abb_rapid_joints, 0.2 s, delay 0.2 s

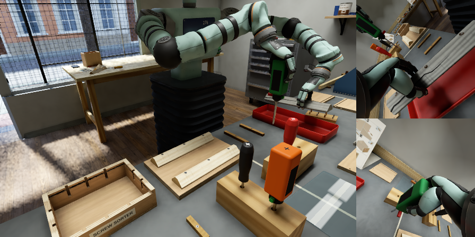R joints 71 35 -49 102 80 -118 118, 536 -54 1078, 3 13 -99, 99 -17 1, 37, tips 8 16 104, 19 63 105, 4 67 105. L joints 69 56 -80 75 143 -63 -58, 515 201 912, 0 0 -100, 0 100 0, 42, tips 13 -11 104, 18 -65 105, 3 -66 105. Torso joints 309. Base. Camera 880 -672 1251, -75 50 -43, 57 82 -5
T_ROB_R: MoveAbsJ [70.5,34.7,-49.2,101.9,80.1,-117.5,117.8], vmax, fine, tool0;
T_ROB_R: g_MoveTo 36.9;
T_ROB_R: Set_thumb [8.0,15.6,103.8];
T_ROB_R: Set_index [18.6,63.2,105.4];
T_ROB_R: Set_middle [3.7,66.9,105.3];
T_ROB_L: MoveAbsJ [68.8,55.8,-79.7,75.0,142.6,-63.3,-58.2], vmax, fine, tool0;
T_ROB_L: g_MoveTo 42.0;
T_ROB_L: Set_thumb [12.9,-11.0,104.5];
T_ROB_L: Set_index [18.3,-65.4,105.2];
T_ROB_L: Set_middle [3.2,-65.7,105.2];
Set_torso [308.8];
Set_base [0.0,0.0,0.0];

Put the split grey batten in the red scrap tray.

T_ROB_R: MoveAbsJ [72.0,31.4,-48.4,89.9,74.6,-110.0,108.1], vmax, fine, tool0;
T_ROB_R: g_MoveTo 22.1;
T_ROB_R: Set_thumb [9.9,40.3,97.4];
T_ROB_R: Set_index [18.0,46.4,101.4];
T_ROB_R: Set_middle [3.4,57.8,103.2];
T_ROB_L: MoveAbsJ [65.5,52.7,-79.0,71.0,141.4,-62.2,-61.3], vmax, fine, tool0;
T_ROB_L: g_MoveTo 27.0;
T_ROB_L: Set_thumb [15.1,-40.6,96.6];
T_ROB_L: Set_index [17.5,-45.9,100.4];
T_ROB_L: Set_middle [3.4,-54.2,102.3];
Set_base [0.0,-0.1,0.0];
